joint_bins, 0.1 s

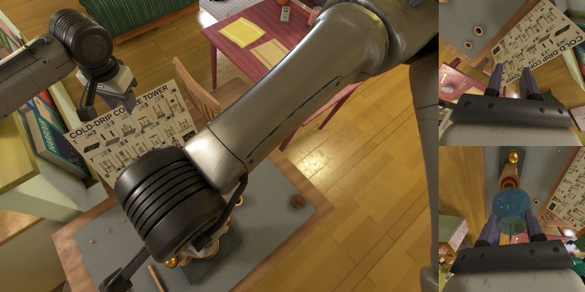R joints 114 13 -94 131 -71 76 162, 273 14 474, 0 0 -100, 73 68 1, 47. L joints 92 27 -89 82 91 -92 -155, 600 129 417, 0 0 -100, 49 87 0, 33. Torso joints 749. Base. Head -15 63. Camera 221 -16 837, 43 -11 -89, -25 -97 0

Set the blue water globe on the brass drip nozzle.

127 126 125 130 124 125 131 110 128 128 128 128 128 128 128 90 129 128 128 128 128 128
